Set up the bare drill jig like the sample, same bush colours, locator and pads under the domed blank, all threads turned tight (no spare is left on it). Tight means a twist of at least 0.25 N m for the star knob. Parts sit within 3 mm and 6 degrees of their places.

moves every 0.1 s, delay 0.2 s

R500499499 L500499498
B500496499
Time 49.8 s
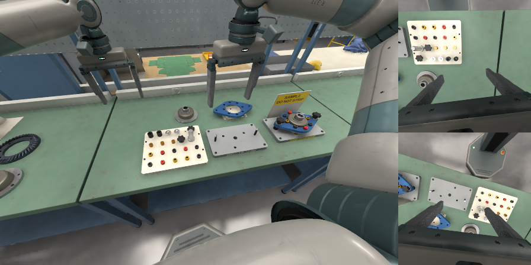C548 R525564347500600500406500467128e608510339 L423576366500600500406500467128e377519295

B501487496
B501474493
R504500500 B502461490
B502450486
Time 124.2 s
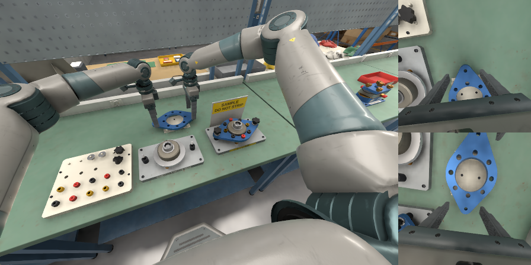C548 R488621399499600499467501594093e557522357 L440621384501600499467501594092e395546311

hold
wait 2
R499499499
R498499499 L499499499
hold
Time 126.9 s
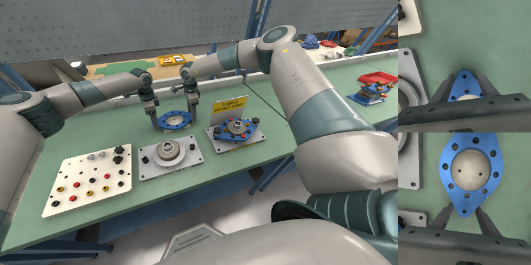C548 R488630401500600500468500595068e556530359 L439630384500600500467500595066e395551311

R496460497500500501504 L504460499500500499504
R495452493500500501504 L505452495500500499504e501475499
R495449487 L505449489e496471496
R496455473 L506455476
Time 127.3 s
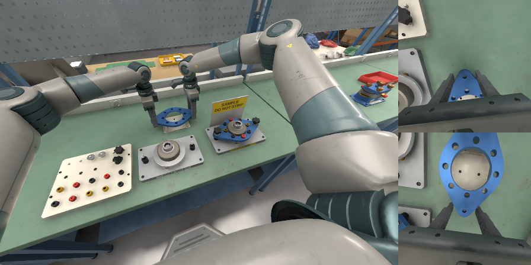C548 R489620400501600500468500595067e557524358 L439620383499600500467500594065e395546310

R496466456 L506466459
R496478440e515474490 L506478443
R496487430e513476490 L506487432
R496493425e511478491 L507493428
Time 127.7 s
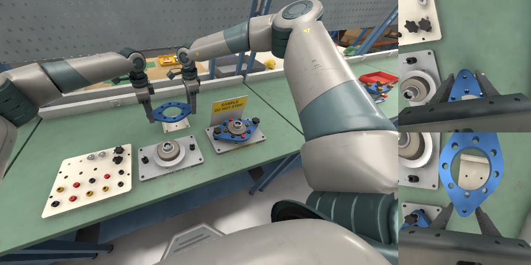C548 R489609392501600501468500595067e561517356 L439609375498600500467500594064e390539308

R496496423e508481492 L507496426
R496497423499499502504e503483493 L508497426
R496497423e499483492 L507497426
R496499428e495486494 L507500431
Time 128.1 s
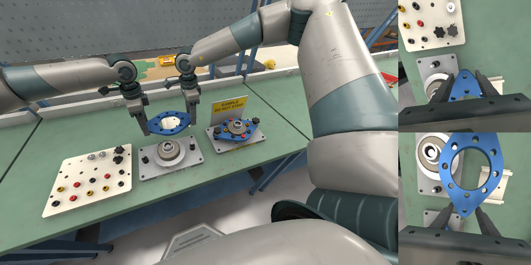C548 R490608369502600501469499595066e566509353 L439608352498600500466499594064e377536299

R496505436e491492497 L507505440
R496512452e489500501 L507512456
R496518472e489508504 L507518475
R495517487 L507517490
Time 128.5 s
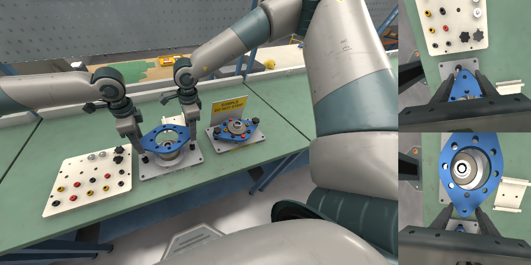C548 R490609348502600501469499595066e565503350 L440609330498600500466499594064e367535291

hold
hold
hold
hold
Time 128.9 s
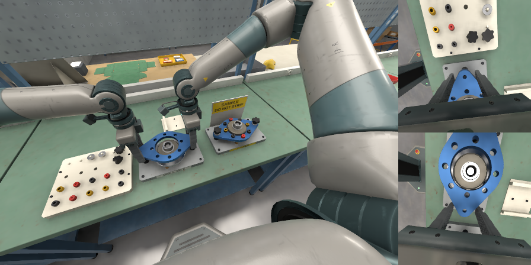C548 R490615343502600500469500595066e562504351 L440615326499600499467500594064e365539289

R495501498 L506501501
R495506500 L507506502
R495512500 L507512502
R495515499 L507515501
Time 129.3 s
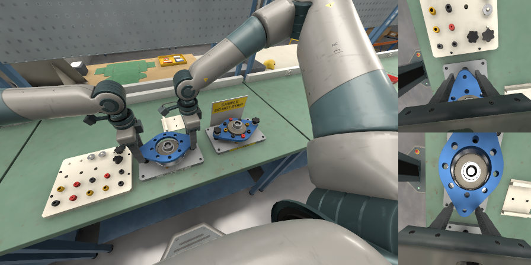C548 R490615343502600500469500595066e562504351 L440615326498600499467500594064e365539289

R495517498500499502500 L507517500
R495516497 L507517500e502509503
R494513497 L506513500e501508502
R494508497 L506508500
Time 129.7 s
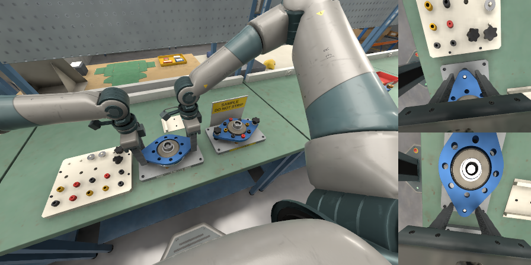C548 R491622344502600500468500595066e561509353 L440622326499600499466500594064e366543290

hold
hold
hold
R494498497499499502519 L506498500501501498520
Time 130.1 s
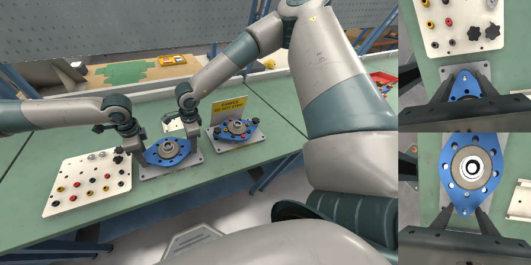C548 R491624344502600501468500595065e560510354 L440624326498600499466500594064e366544290

hold
hold
R500500499500500501500
R504495501 L500494499
R511486503 L500483499
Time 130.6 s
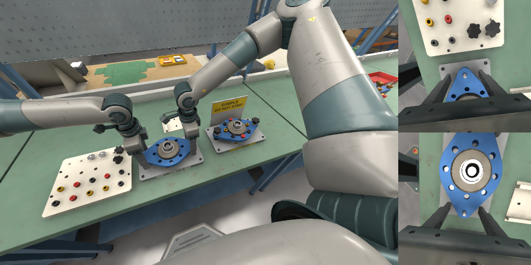C548 R489624343501600500467500595085e559511354 L442624326500600500467500594084e366544291

R523476507 L500471499
R538470512e552498492 L500462498
R550469517e566501488 L494464492
R557469520 L483475481
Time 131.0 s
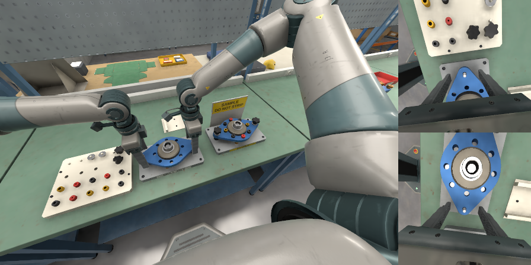C548 R493619345500600500468500595085e569508352 L442618326500600500467500594084e366540289

R558469521 L471489470499500500460
R557468520 L461502462500500500460
R557468520e564512476 L455511457500500500460e462508451
R558468520e561516475 L453516455500500500481
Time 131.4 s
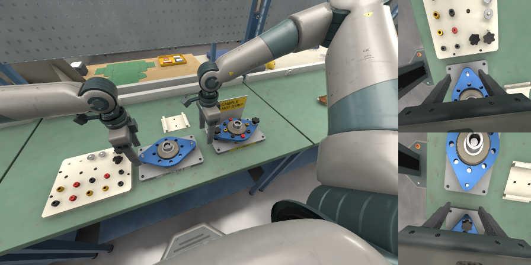C548 R509610351499600500467500595085e587509348 L437611322500600500467500594082e360537284

R559469521e556514473 L454516454
R559469521 L455516454
R558468521 L460517460
R558468520 L469519469
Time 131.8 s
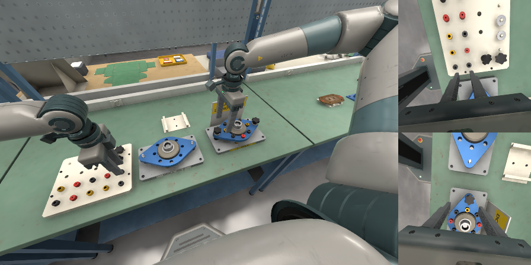C548 R531599359499600500467500595085e614514336 L420616306501600501467499594032e345541261

R558468521 L481517481
R558469521e530508474 L491511491
R552475519e523507479
R542486515e516506485
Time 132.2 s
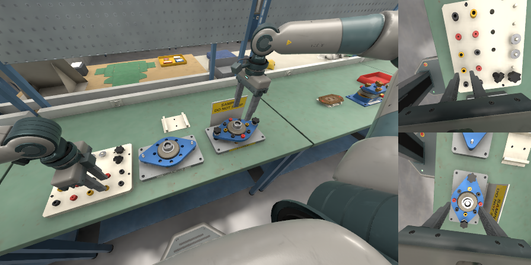C548 R548590366499600500467500594085e625517329 L411621297501600501467500594032e340545250

R528496509 L500499499
R515500505
hold
hold
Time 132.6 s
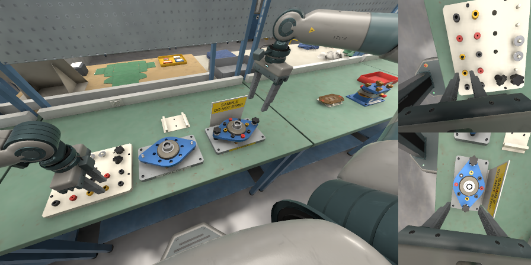C548 R562584371499600499467500594085e632520322 L410623296500600500467500594032e339546249

hold
hold
L499504499
L499509499
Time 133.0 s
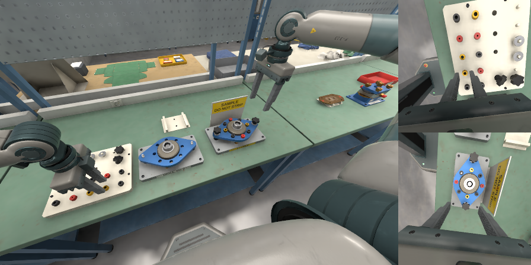C548 R564584372500600500467500595085e633520322 L410623296500600500467500594032e340546249

L499514499
L499515499
L500513499
L500509499
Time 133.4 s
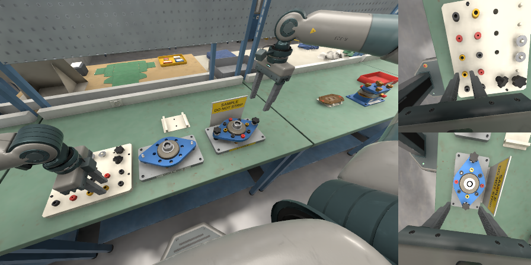C548 R564584372500600500467500595085e633520322 L409626296500600500467500594032e340547249

hold
hold
L500500499
L500500499500500500468
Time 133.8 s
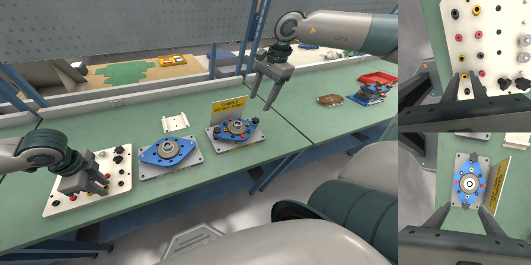C548 R564584372500600500467500595085e633520322 L409629296500600500467500594032e340549249

hold
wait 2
L500497499
L500489499
L502478501
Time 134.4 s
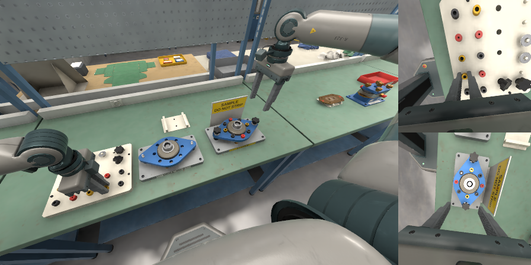C548 R564584372500600500467500595085e633520322 L409629296500600500467500594018e340549249

L510471507
L521469516e512480530
L533473526e522479548
L542478534
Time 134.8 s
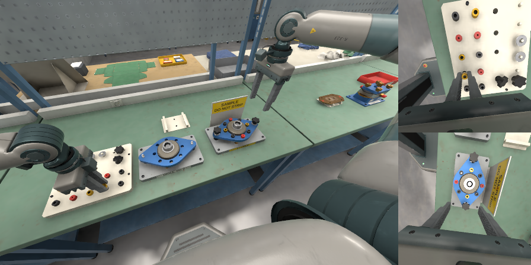C548 R564584372500600500467500595085e633520322 L411622298500600500467500594018e341545252

L547482538
L550483539
L550483539
L550485539
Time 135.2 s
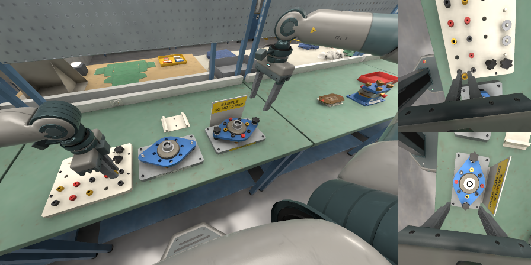C548 R564584372500600500467500595085e633520322 L422615307500600500467500594018e348540267

L549489540
L548495538e544494546
L539504531e538499537
L527510521e528505526
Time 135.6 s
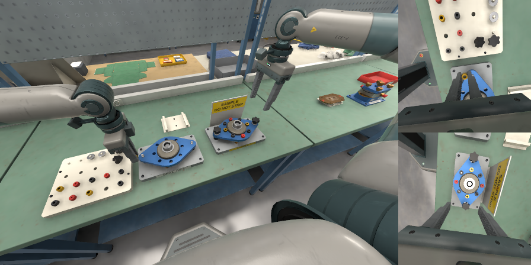C548 R564584372500600500467500595085e633520322 L439610321500600500467500594018e362536286

L514510511
hold
hold
hold
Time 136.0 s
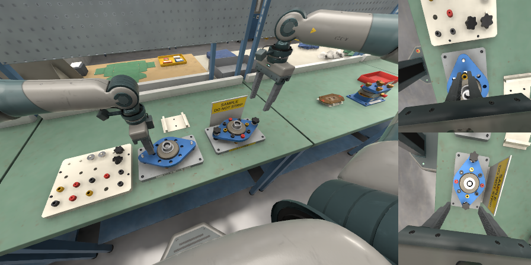C548 R564584371500600500467500595085e632520321 L450613329500600500467500594018e372537296

hold
L499503498
L497507498
L497513498
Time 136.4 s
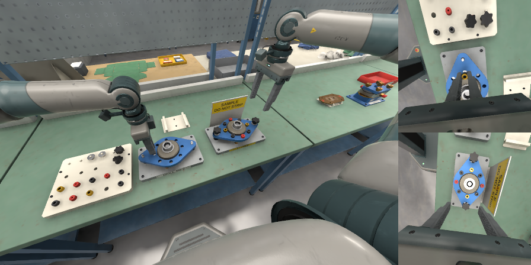C548 R564584372500600500467500595085e633520321 L450613330500600500467500594018e372538296

L498515498
L499514499
L499510498
L499505498
